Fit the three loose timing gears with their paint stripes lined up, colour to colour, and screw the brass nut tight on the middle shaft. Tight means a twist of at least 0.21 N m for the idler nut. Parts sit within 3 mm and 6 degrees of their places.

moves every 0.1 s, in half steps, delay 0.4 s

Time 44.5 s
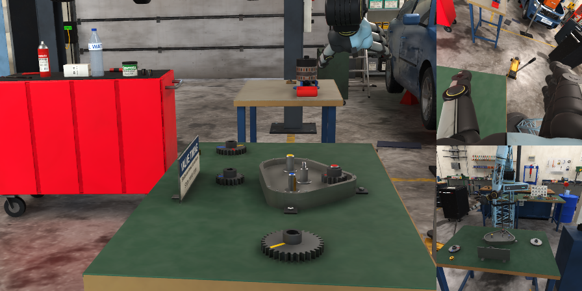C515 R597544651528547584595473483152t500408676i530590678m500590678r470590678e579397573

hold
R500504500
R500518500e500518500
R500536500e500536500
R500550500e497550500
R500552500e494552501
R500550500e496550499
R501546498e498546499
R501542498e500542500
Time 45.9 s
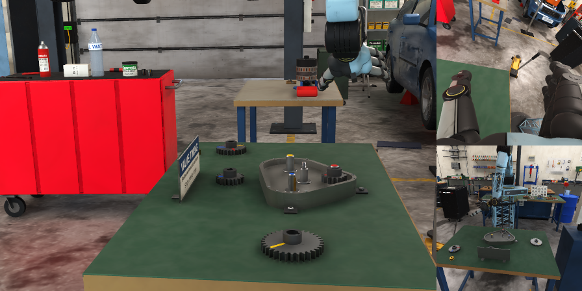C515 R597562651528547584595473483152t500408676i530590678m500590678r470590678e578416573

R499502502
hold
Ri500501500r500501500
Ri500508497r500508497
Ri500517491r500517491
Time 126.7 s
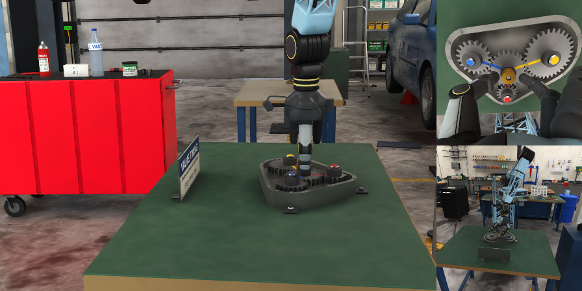C515 R553601578500600506500494600041t500467676i530623658m500531678r470624657e577425534

R499500502500412497500
R498500499498404499500
R499498502498394499500
R500500503500384500500
R498500499500380500500
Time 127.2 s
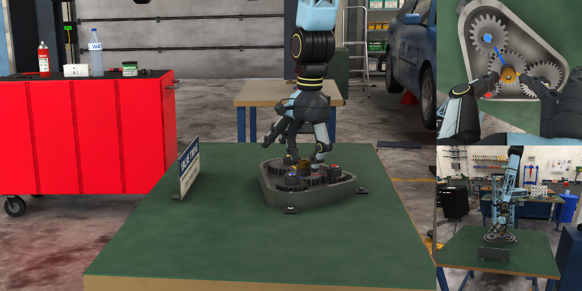C515 R553601578496600506439493579041t500467676i530623658m500531678r470624657e577420552

R498500499500380500500
R499500502501380498500
R498500499501380498500
R498500499500380497500
R500500500500382497500e502504524
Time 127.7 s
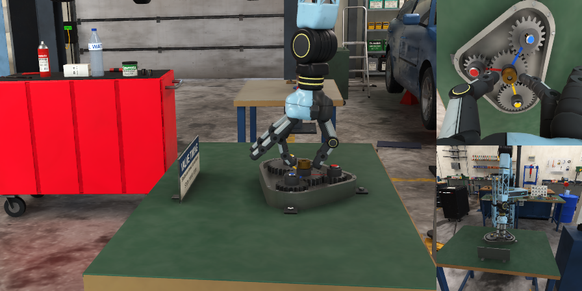C515 R553601577493600500402493484041t500467676i530623658m500531678r470624657e579418575

R499502502501382498500
R498502496500380500500t500504500m500497500
R501500496500380500500t500508500m500493500
R502500501501394498500t500506500m500490500
R500500500501418498500t500506500m500495500e499502504
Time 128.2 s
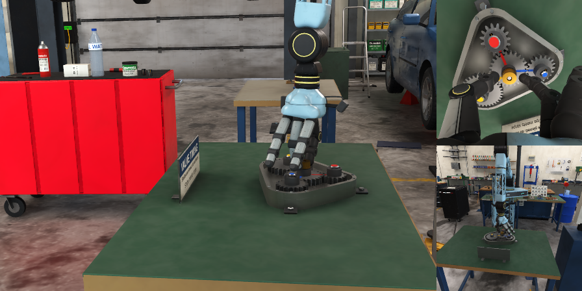C515 R552601578497600495457494410041t500467676i530623658m500531678r470624657e579418580

R498500499500456500500t500505500m500495500
R500498500500496500500t500510497i500499500m500486495r500497502
R502498501500532500500t500519492i500496503m500472488r500493506
R500500500500562500500t500522490i500493506m500467484r500492506
R500498500499586502500t500518492i500494505m500471487r500492506
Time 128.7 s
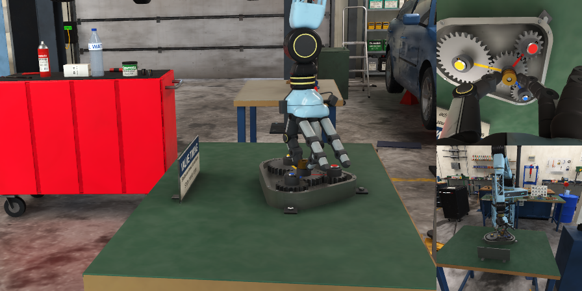C515 R552601577503600495550495413027t500473676i530623658m500524678r470624657e579420585

R500498500499604502500t500517493i500495504m500474488r500492506
R500498500499612502500t500516494i500495503m500474489r500492505
R500498500500614500500i500496503r500492505
R500498503500614500500i500496502r500492505
R500498503499616502500i500495503r500492505
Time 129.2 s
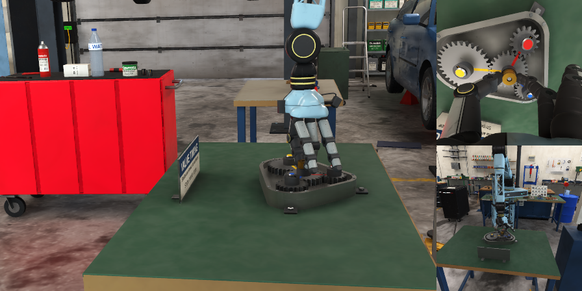C515 R552601577501600494520494402023t500476675i530614666m500522678r470616664e579419583

R500498503499616502500i500497502r500492504
R500498503499614502500i500495503r500491504
R502498501500614500500i500497502r500493503
R502498504500614500500
R503498502502614501500
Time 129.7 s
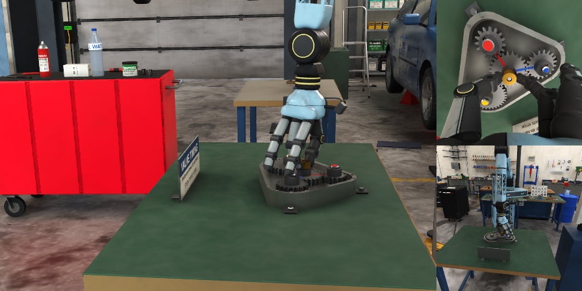C515 R552601577495600496421494439023t500476675i530606671m500522678r470603672e579418577

R503498502502614501500e494502422
R503498502500610500500t500524489i500501499m500463481r500501500e494508402
R503498502499600502500t500526488m500460479e496514394
R503496502502590501500t500528487i500500499m500458477r500500501e498520390
R502496504502584501500i500498501m500458478e499522393
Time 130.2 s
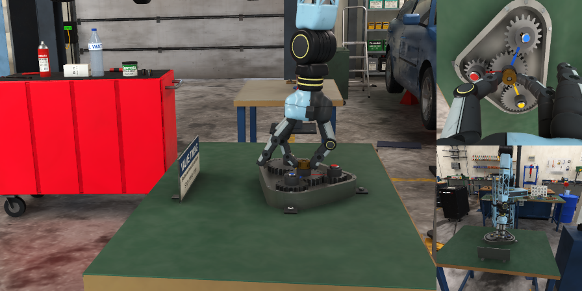C515 R553601577494600502407494536023t500476675i530603673m500522678r470595676e577419564

R502498504500582500500i500496502
R503496502500580500500i500495503m500459478r500499500
R503496502500578500500
R503498502503578500500
R503498502501580498500
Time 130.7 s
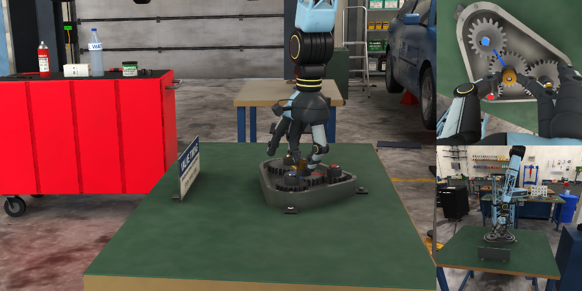C515 R553601577497600505458494591022t500476675i530603673m500521677r470596676e576422544

R503496502500580500500
R503496502500580500500e504528452
R503496502500582500500e505534444
R502496501500584500500e504538445
R502498501500584500500
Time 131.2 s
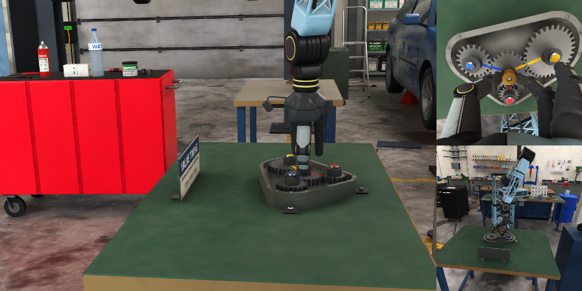C515 R553602577501600506528494596022t500476675i530598676m500521677r470595676e577430525

R502498501500584500500
R502498501500584500500
R502498501500578500500e499518484
R500498503500568500500
R500498507500554500500
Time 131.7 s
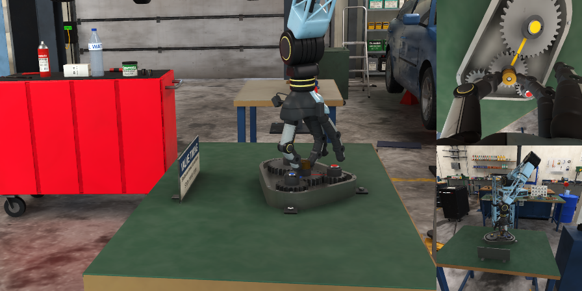C515 R553602577504600503585495552022t500476675i530598676m500521677r470595676e577438514

R501498508500542500500
R502498504500526500500
hold
hold
Rt500527488i500500499m500460479
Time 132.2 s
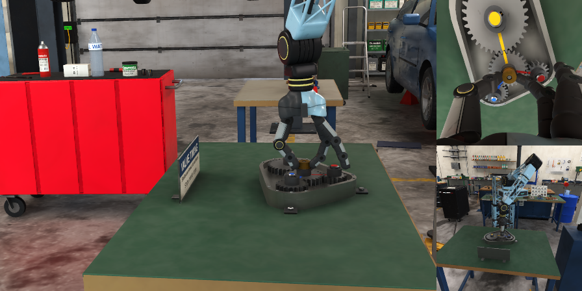C515 R552601576505600500600495493022t500476675i530598676m500521677r470595676e577441511

Rt500513495m500479492
R502498504500498500500t500499500i500501500m500499500
Ri500501500m500501500
R500500503500496500500
Rt500500499
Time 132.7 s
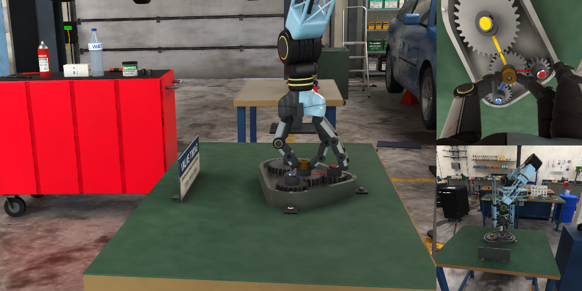C515 R552601577505600499598495481022t500476675i530597675m500521678r470595676e577441511

R500500500500496500500t500499500m500500499
R501500498500496500500t500495500i500503498m500505499r500504498
R501500498500494500500t500492500i500515491m500507499r500516492
R501500498501482498500t500494500i500516490m500506500r500517491e501502496
R500500500501470498500i500516489m500503501r500516490
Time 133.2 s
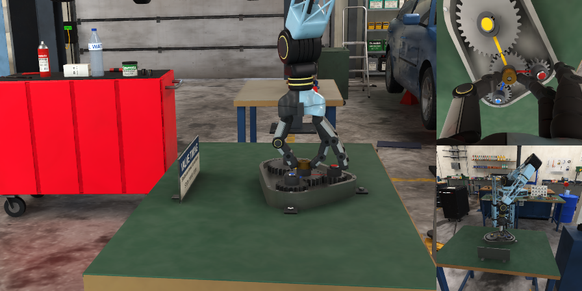C515 R552601577505600499599495484027t500474675i530598675m500524678r470595676e577441511

R500500500500464500500i500513490r500513490
R500498500500462500500i500510492r500512491e502496501
R503498500500462500500m500499500r500508493
R501500498500466500500t500501501i500503497m500498500r500505496
R500500500500478500500t500504501m500495500
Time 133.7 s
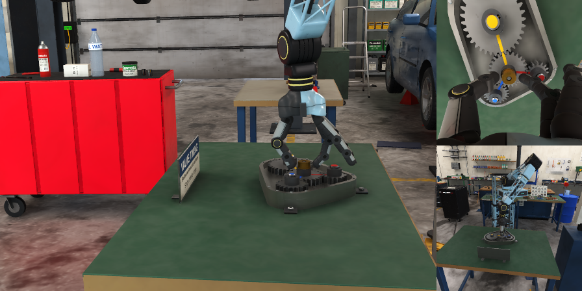C515 R552601577506600501600494499041t500467675i530616664m500531678r470614666e577440511

Rt500508500m500492500
R500500500500500500500t500510500m500490500
R501500498t500511500i500501500m500489500
R501500498500502500500m500500499
Rt500510496i500497503m500483493r500498502
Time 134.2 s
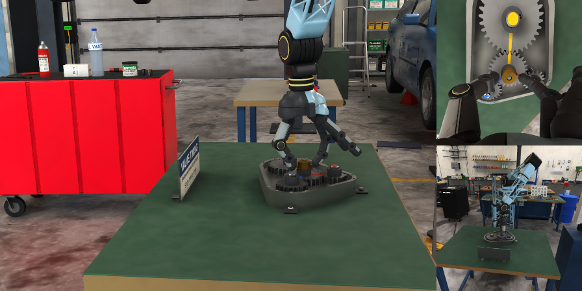C515 R553601577505600502597495525038t500468676i530624657m500529678r470625657e577439512

R502502501500502500500t500520491i500493506m500467484r500495505
R502500501500504500500t500527486i500493506m500455476r500491507
R502498501500508500500i500492506m500457477r500492507
R500498503500514500500t500528487i500492506m500457477r500492506
R500498503500520500500t500525489i500492506m500461480r500492506
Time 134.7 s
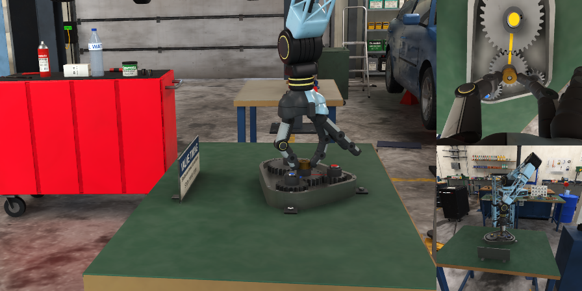C515 R552601577505600502597495525025t500476677i530624657m500524678r470624657e577439512

R500498503500526500500t500528487i500492505m500457477r500492505
R500498503500530500500i500492505r500492505e500510490
R500498503500532500500i500492505r500494504
R500498503500532500500i500492505r500493504
R500498503500532500500r500496502
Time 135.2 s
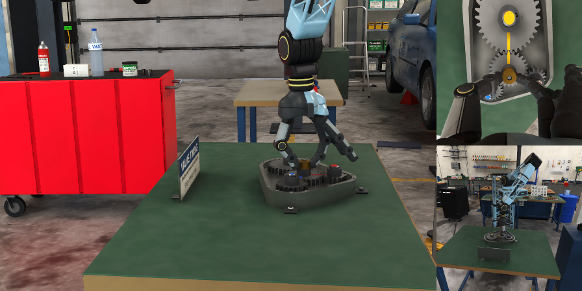C515 R553601576505600501599495516022t500476676i530612667m500522678r470612667e577440512

R500498503500532500500
R500498503500530500500r500498501
R500498503500520500500
Rr500497501
hold
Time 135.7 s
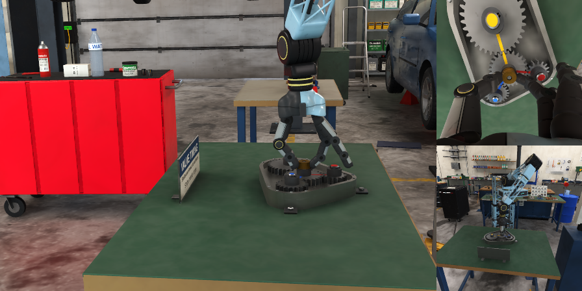C515 R552601576506600499599494490022t500476676i530600674m500521678r470601674e577441510

Rr500498501
R502498504500502500500r500497501
R502498504500514500500
R502498504502528501500
R502498504502538501500
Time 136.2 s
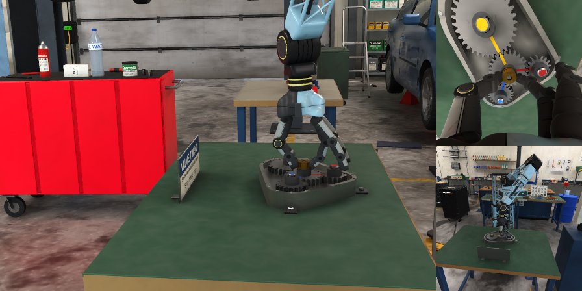C515 R552601576506600499597494476022t500476675i530599675m500521678r470598675e576442510

R502498504500546500500e499508494
R502498504500548500500
R502498504500548500500
R504498505500548500500
R504498505500546500500
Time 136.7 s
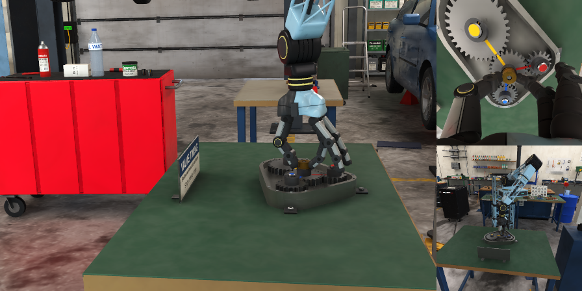C515 R552601576505600498590495457022t500476676i530599675m500521678r470595676e576442510

R500500503500542500500
R502500501500540500500e500504497
R504500505500538500500
R506498505500534500500
R506498505500524500500
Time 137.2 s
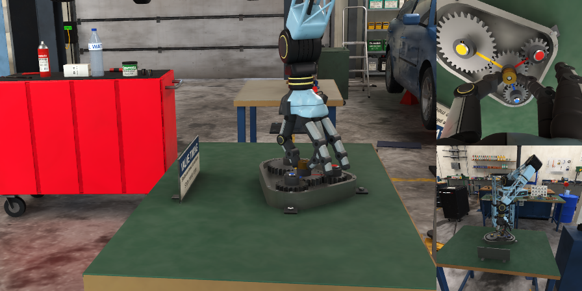C515 R552601577503600496564494423021t500477675i530599675m500521678r470595676e576443510

hold
hold
hold
hold
hold
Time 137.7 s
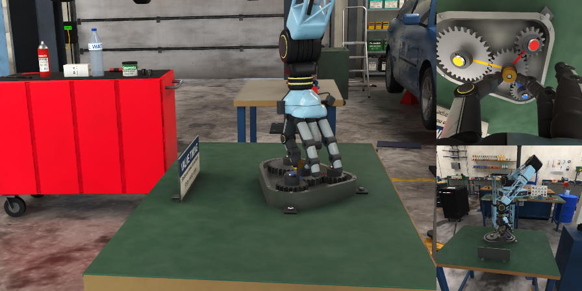C515 R551601577502600495546494411021t500477675i530599675m500521678r470595676e576443510

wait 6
Rt500520492m500469486
R511498506500500500500t500506498m500490497
R509498504500498500500t500499500m500500501
R509500504m500500499
R506500505501498498500t500500499m500500499
hold
R500500500500498500500t500498500m500501500
R500500500500494500500t500493500i500509494m500506499r500511494
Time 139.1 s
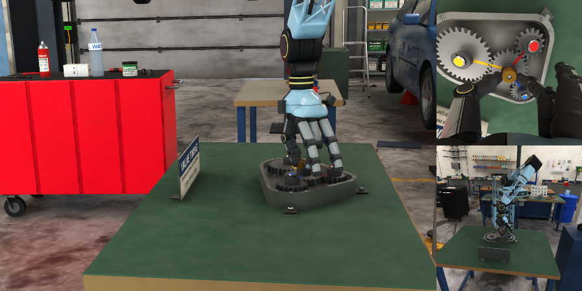C515 R552601577502600494547494412025t500474676i530599675m500523679r470595676e576443511

R500500500500476500500t500491500i500514491m500508499r500517491e501502496
R498500499500454500500t500494500i500516490m500506500r500517490
R500500497501434498500t500498500i500515489m500502500r500515490
R501498498503420500500i500511491r500513490e505496494
R501500498502414501500i500505496m500499500r500510492
